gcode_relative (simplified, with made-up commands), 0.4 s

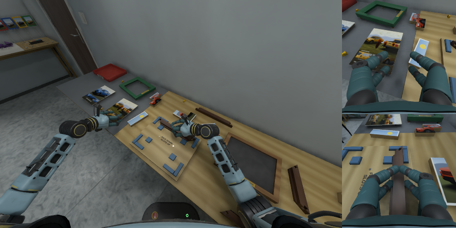R 522 -18 47, 49 69 -53, 81 -59 0, 0, tips 19 -6 131, 19 7 130, -19 18 131, -19 -19 131. L 561 325 91, 78 -28 -56, -34 -94 0, 43, tips 19 30 131, 19 -30 131, -19 -30 131, -19 30 131. Base. Head 0 48. Camera 131 1 593, 67 0 -74, 0 -100 0

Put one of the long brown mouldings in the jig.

T1 G91 G1 X0.0 Y0.0 Z0.0 A0.0 B0.0 C0.0 S24.7
T1 M100 (thumb) 0.0 -19.1 1.1
T1 M100 (index) 0.0 20.0 2.0
T1 M100 (middle) 0.0 8.6 1.1
T1 M100 (ring) 0.0 -7.9 0.9
T2 G91 G1 X0.0 Y0.0 Z0.0 A0.0 B0.0 C0.0 S43.9
